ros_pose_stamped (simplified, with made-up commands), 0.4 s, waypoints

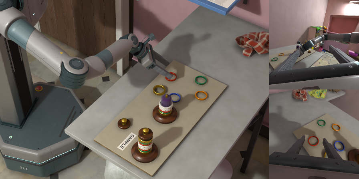R 761 -40 66, 66 27 -70, 38 -93 0, 77. L 498 148 318, 21 -98 -7, -92 -22 32, 128. Camera 988 -1554 1510, -17 67 -72, 97 26 1
right_pose: {position: {x: 0.7611, y: -0.0396, z: 0.0662}, orientation: {x: -0.904, y: -0.177, z: -0.381, w: 0.073}}
right_gripper: {position: 0.0769}
left_pose: {position: {x: 0.4980, y: 0.1481, z: 0.3184}, orientation: {x: 0.636, y: -0.360, z: 0.453, w: 0.510}}
left_gripper: {position: 0.1280}

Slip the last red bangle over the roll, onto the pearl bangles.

right_pose: {position: {x: 0.7781, y: -0.0326, z: 0.0300}, orientation: {x: -0.904, y: -0.176, z: -0.383, w: 0.076}}
left_pose: {position: {x: 0.4983, y: 0.1482, z: 0.3183}, orientation: {x: 0.636, y: -0.361, z: 0.454, w: 0.510}}
